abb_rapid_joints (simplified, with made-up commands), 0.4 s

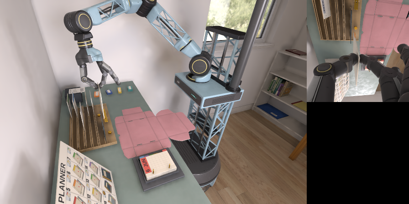R joints 40 48 75 90 -37 79 -144, 715 97 335, -12 13 -98, -99 -4 12, 0, tips 0 -11 175, 30 94 176, 0 9 177, -30 95 176. Torso joints 504. Base. Camera 728 865 717, -31 -78 -55, -94 35 3
MoveAbsJ [39.9,48.4,75.3,90.2,-37.0,79.5,-143.7], v10, fine, tool0;
g_MoveTo 0.0;
Set_thumb [0.0,-10.8,175.2];
Set_index [30.3,94.0,176.1];
Set_middle [0.0,9.0,177.4];
Set_ring [-30.3,94.5,176.3];
Set_torso [504.5];
Set_base [0.0,0.0,0.0];

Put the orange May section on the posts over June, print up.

MoveAbsJ [42.2,55.7,82.2,94.3,-30.3,72.7,-146.1], v300, fine, tool0;
g_MoveTo 0.4;
Set_thumb [0.0,-7.3,173.6];
Set_index [30.3,96.0,176.1];
Set_middle [0.0,3.4,174.6];
Set_ring [-30.3,95.9,175.5];
